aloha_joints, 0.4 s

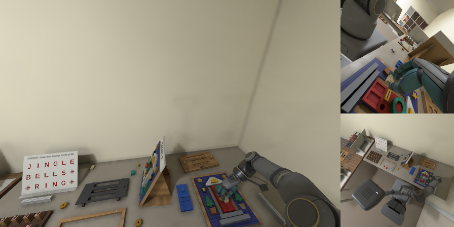R joints 90 32 56 101 8 88 -121, 318 -165 80, -8 11 -99, 4 99 11, 14, tips 13 26 104, 20 51 105, 6 53 105. Torso joints 415. Base. Camera 30 142 643, 91 -15 -39, -17 -99 0
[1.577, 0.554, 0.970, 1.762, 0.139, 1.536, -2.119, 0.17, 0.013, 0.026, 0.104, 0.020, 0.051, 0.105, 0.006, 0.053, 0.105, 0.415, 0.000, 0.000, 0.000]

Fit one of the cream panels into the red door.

[1.566, 0.604, 0.932, 1.790, 0.081, 1.496, -2.156, 0.00, 0.015, 0.037, 0.101, 0.019, 0.046, 0.104, 0.005, 0.048, 0.103, 0.415, 0.000, 0.000, 0.000]
